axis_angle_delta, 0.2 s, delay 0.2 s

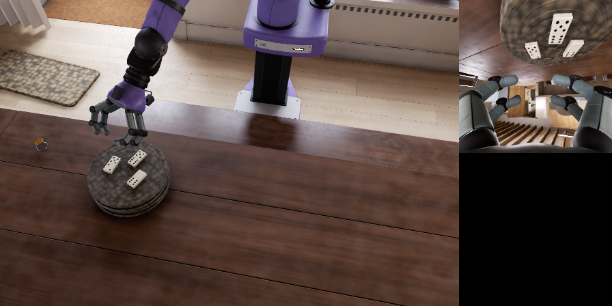R 747 -335 148, 70 -30 -65, 39 92 0, 49, tips 18 -33 132, 18 33 131, -18 31 131, -18 -31 131. Camera 1248 54 855, -59 -11 -80, -19 98 0

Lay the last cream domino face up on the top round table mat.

position: -4.6 2.2 3.0; rotation: 0.50 0.80 -0.32 0.2; gripper: 4.9; thumb: 0.0 0.0 0.0; index: 0.0 0.0 -0.1; middle: 0.0 0.1 0.1; ring: 0.0 -0.1 0.1
